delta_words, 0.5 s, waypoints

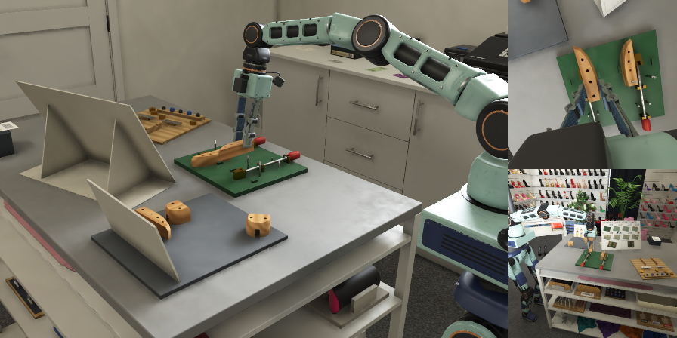R -26 521 1402, -16 98 -14, -65 0 76, 30. Base. Camera 638, 0 40 92, 100 -1 0

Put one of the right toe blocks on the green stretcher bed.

R down 4 away 1 tipaway 0 close 9 B500500500
